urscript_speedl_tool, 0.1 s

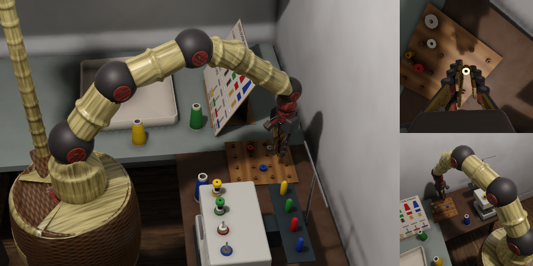R 286 1427 1426, -1 100 0, 67 1 -74, 13. Base. Camera 1521, 0 69 73, 100 0 0

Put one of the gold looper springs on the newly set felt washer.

speedl(in_tool([-0.151, 0.062, -0.163, 0.00, 0.00, 0.00]), a=5)
rq_move(233)
set_base([0.000, 0.000, 0.00])
